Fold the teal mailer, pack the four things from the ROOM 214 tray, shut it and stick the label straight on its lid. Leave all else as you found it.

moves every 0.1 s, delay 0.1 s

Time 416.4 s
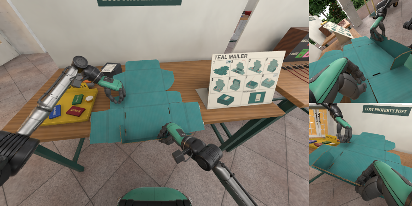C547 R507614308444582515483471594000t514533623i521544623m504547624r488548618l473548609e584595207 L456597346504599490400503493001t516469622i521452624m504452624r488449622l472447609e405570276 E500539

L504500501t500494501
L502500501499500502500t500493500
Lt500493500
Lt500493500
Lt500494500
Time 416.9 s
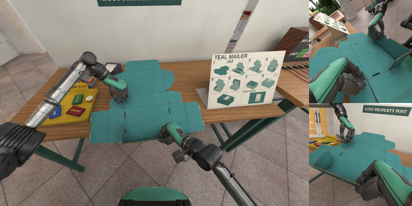C547 R507614308444582515483471594000t514533623i521544623m504547624r488548618l473548609e584595207 L457597346493599486400492494000t515464625i521449625m504450625r488449622l472447609e408568280 E500539

Lt500492498i499504499m500502499
Lt503476490i499513495m500506497
Lt504471485i498517492m501508496
Lt502483492i498511495m501504498
Rt507533485m501494497r500497498l500499500 Lt501492496i498506497m500501499
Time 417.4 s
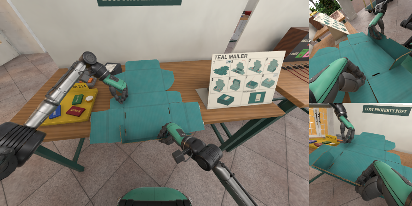C547 R507614308444582515483471594000t514533623i521544623m504547624r488548618l473548609e584595207 L457597346493599486400493494000t515455623i523450625m504451624r488449622l472447609e408568280 E500539

L499500500501500499500t500498499i499504499m499500500
L494499501503499495500t500505500i500496500m499493501r499493501l499494501
L488498503505498491500t500520502i500482502m499484502r500486501l498484502
L485498503506498489500t500528501i500475501m500476501r500475500l499477501
L484498503506498488500t500524500i500476500r501482499
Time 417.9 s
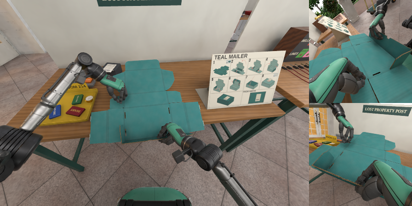C547 R507614308444582515483471594000t514533623i521544623m505547624r488548618l473547609e584595207 L455596347500600490400499492003t514463624i522445627m503444626r487442623l471440610e405569277 E500539

L485499503506498488500i500484498m501485499l501491499
L485499503506498488500t500505500i499493498r500494499l502493498
L485499503506498489500
L485499503506498489500t501500501i499500499m500499500
L485499503506498489500t501499500l500499500
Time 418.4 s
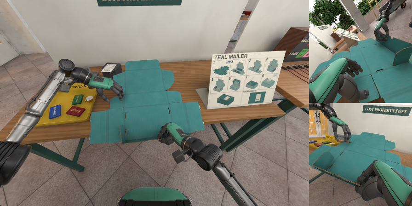C547 R507614308444582515483471594000t514533623i521544623m505547624r488548618l473547609e584595207 L448595349522598502403522490051t514487624i521420626m504421625r488421621l473419609e400572270 E500539

L486499503506498488500
L486499503506498488500
L486501503506498489500
L487502503506498489500
L488503503506498488500
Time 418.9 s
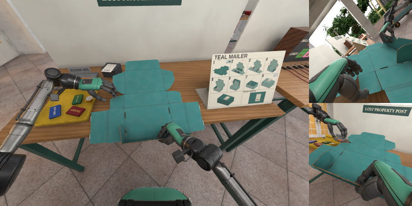C547 R507614308444582515483471594000t514533623i521544623m505547624r488548618l473547609e584595207 L441595351542590514410543490050t515485624i521420626m504421625r488420621l473418609e399576264 E500539

L489504504506498488500
L490507504506498489500
L492511504506498489500
L495515504505498489500
L499523504505498491500
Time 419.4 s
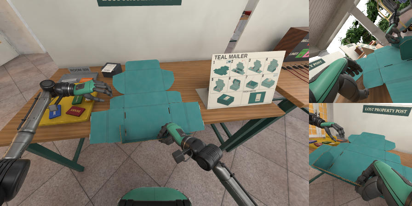C547 R507614308444582515483471594000t514533623i521544623m505547624r488548618l473547609e584595207 L437597353559577525422562493050t515486624i521420626m504421625r488420621l473418609e402580262 E500539

L502529503504499493500
L502522502502499496500
hold
Rm500495498 L500501500
L500500500
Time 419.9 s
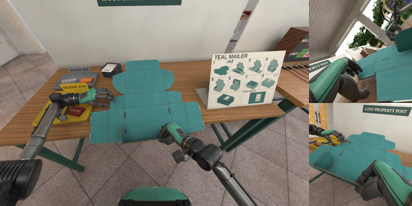C547 R507614308444582515483471594000t514533623i521544623m505547624r488548618l473547609e584595207 L437606354566568530430571495050t515486624i521420626m504421625r488420621l473418609e406583262 E500539

hold
hold
hold
L499499501
hold
L499500500
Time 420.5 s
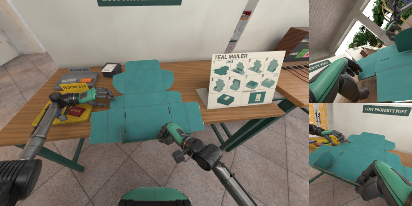C547 R507614308444582515483471594000t514533623i521544623m504547624r488548618l473547609e584595207 L437606354566569530429570495050t515486624i521420626m504421625r488420621l473418609e406583262 E500539

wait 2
L511501502t500495500i500505500m500505500r500505500l500506500
L521502503
L524501503t500495500i500506500m500505500r500505500l500505500
L520498503t500496500i500506500m500505500r500505500l500505500e503502499
L512494499498501502500t500497500i500506500m500505500r500505500l500505500e497499498
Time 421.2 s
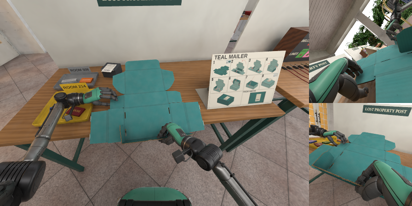C547 R507614308444582515483471594000t514533623i521544623m504547624r488548618l473547609e584595207 L443607355566569530429570495041t515481624i521425626m504426625r488425621l473424609e408585262 E500539

R500503502 L504490496497502504500t500501500i500506500m499500500r500505500l500505500
L503487494496503506500i500506500m500498500r500505500l500505500
L504486493494503508500i500506500m500498500r500504500l500505500
L506487493493504512500i500507500r500505500l500505500
L509488494491505515500i500507500r500504500l500505500
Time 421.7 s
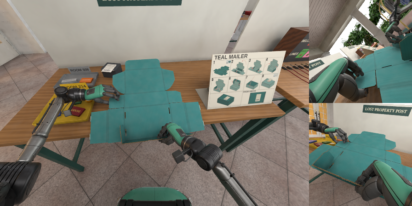C547 R507614308444582515483471594000t514533623i521544623m504547624r488548618l473547609e584595207 L447602352561576524423564493036t514482624i521435626m504427625r488433621l473432609e405583261 E500539

L512489495491506516500i500507499r500505500l500505500
L513490496491505516500i500507499r500505500l500505500
L512493497493504513500i500506500r500505500l500505500
L509495499495503511500i500504500r500505500l500505500
L507497499496503510500t500496500i500501500r500501500l500499500
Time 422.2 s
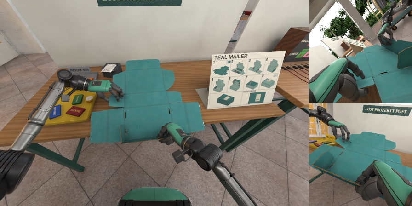C547 R507614308444582515483471594000t514533623i521544623m504547624r488547618l473547609e584595207 L451597349539592507408539493031t515483624i521446625m504427625r488440621l472440609e402577267 E500539

L507497499496503510500t501480496i500507496m500505498l500498500
L508498500496503510500t503464489i499515492m500510497
L509498500496503510500t505458481i499519489m500512496
Rt505533485m501494496 L509498500496502510500t504470486
L509499500496502510500t504470485i499523489m501508498r500504500l500504500
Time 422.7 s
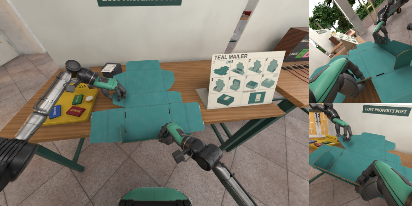C547 R507614308444582515483471594000t514533623i521544623m504547624r488547618l473547609e584595207 L455596348521598498402521496005t515464621i519452623m504437622r488442621l472440609e404572273 E500539

L510500500495502512500i498525488r500506500l500506500
L511501500494502514500t504470485i498528486m500505500r500507500l500507500
L510501501494502514500t504467483i497528484m500505500r500506500l500506500
L508501501495502512500t504465482m500505500r500505500l500505500
hold
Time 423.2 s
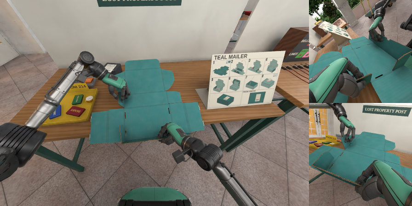C547 R507614308444582515483471594000t514533623i521544623m506547624r488547618l473547609e584595207 L459596348499599489400499498000t517464622i521452625m504446621r487449622l472447609e409567281 E500539

Rm499495498r501497498
L500502500
hold
hold
hold
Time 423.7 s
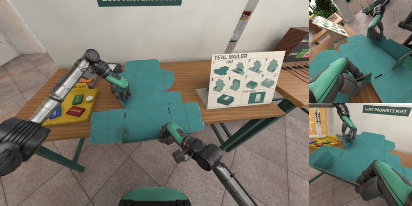C547 R507614308444582515483471594000t514532623i521544623m504547624r489547617l473547609e584595207 L460595348493599487400493499000t517463622i521452625m505449621r487452622l472450609e411566283 E500539

R500503503t506533485m501494497r500498499 L500501495508501501500
R500503503498500499500 L501501491516501502500
R499502504497500499500 L501502489519501503500
R499500505496500499500 L501504490519501502500t502465482i496529483r500501500
R499499506494501499500 L501507491520501502500
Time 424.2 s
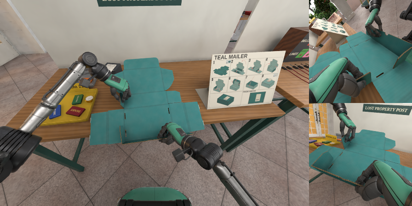C547 R507614308445582514483473595000t514532623i521544623m505547624r488547617l473547609e584596208 L460595346491599505400491498000t517464622i521452625m505449621r487452622l472450609e404569276 E500539

R498498507492501499500 L501509492520501502500
R498497508491501499500 L501512493520501502500
R498497509490501498500 L501514493520502502500
R498497510489501498500 L501516493519502502500
R498498511489501498500 L501517494520501503500
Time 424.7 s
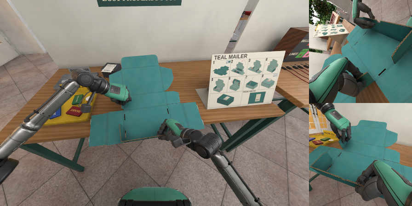C547 R507611310446584502483486598000t514532623i521543623m505546624r488547617l473547609e581599216 L460599344488591540401489495000t517464623i521452625m505449621r487453622l472450609e395573262 E500539

R498498511488501498500 L501518494520501503500
R498499511488501498500 L501519494520502502500
R497499512488501499500t506534485i497479487m500496497l501499499 L500519495519502502500
R497500512489501499500 L500519495517502502500
R497502511490501498500 L501518496513501502500
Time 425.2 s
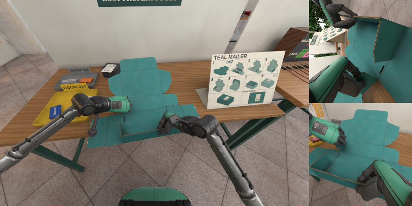C547 R506608314447584486484507599000t514532623i521543623m505546624r488547617l473547609e576601230 L460606343485571569401487492000t517464623i521452625m505449621r487453622l472450609e389575247 E500539

R497503510491501498500 L501517496509501501500
R497502510493501499500 L499519497505501501500
R498501509494501499500 L498520498503501502500t505462479i496525486
R498501508 L498520499502500501500
L497520499501500501500
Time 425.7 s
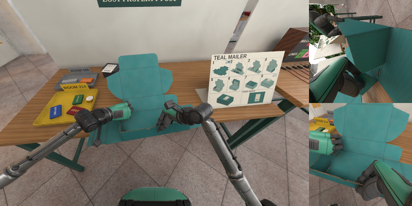C547 R505608316449582473485522596000t514532624i521543623m505547624r488548618l473548609e572601240 L461609341485557581401487491000t514464623i521452625m505449621r487453622l472450609e389578240 E500539

R499500506499501500500 L497520500
L496520502498501501500
L496520503
R499501505
Lt508465480r501505497
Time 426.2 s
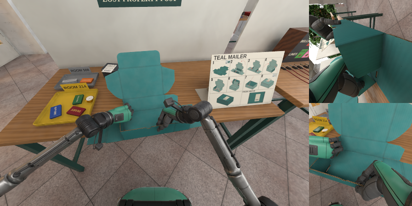C547 R505607317449581473486523596000t514532624i521543623m505547624r488548618l473548609e572601241 L462611341484554583401488490000t512462622i521450626m505449621r487452622l472450609e390579238 E500539

hold
L497514503
L498508503498500501500
L498502502499500500500
L496502501497499500500
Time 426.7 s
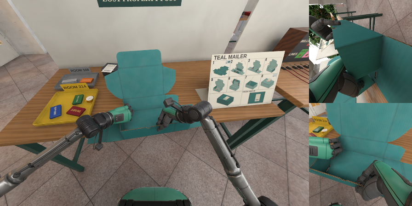C547 R505607317449581473486523596000t514532624i521543623m505547624r488548618l473548609e572601241 L461611340484554583401487489000t512462622i521450626m505449621r487453621l472450609e390579237 E500539

L493503499495497500500
Rt508534484m500496498l500498499 L492505497493496500500
L492507496493496500500
L494510494
L496512493496499501500
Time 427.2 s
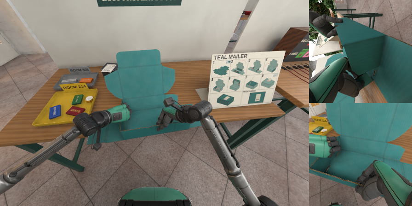C547 R505607317449581472486524596000t514532624i521543623m504547624r488548618l473548608e572601241 L459610339481559579402488485000t513462622i522449626m505449621r487453621l472450609e389579237 E500539

L497514493
L498515494
L498515494
L498514496497499500500
L498514498
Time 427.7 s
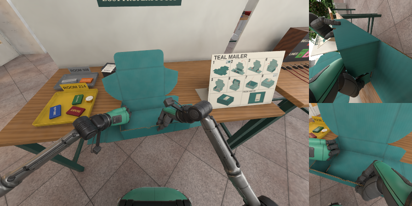C547 R505607317449581473486523596000t514532624i521543623m504547624r488548618l473548608e572601241 L459613337480559578402487485000t513462622i522449626m505449621r487452621l472450609e389579235 E500539

L497514499
hold
hold
Ri497480488r501498499
hold
